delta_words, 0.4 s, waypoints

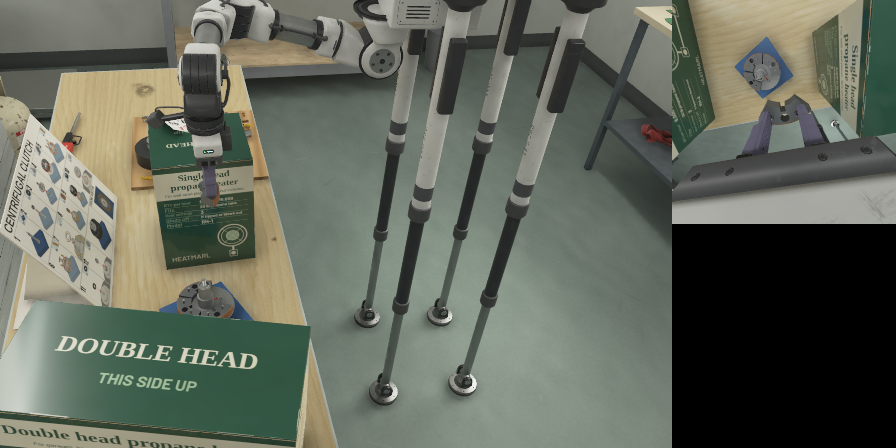R -195 709 956, 0 100 0, -24 0 97, 36. Base. Camera 1035, 4 64 77, 100 -6 0

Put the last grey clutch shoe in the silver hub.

R right 19 down 142 near 44 ccw 23 close 11 B500500500
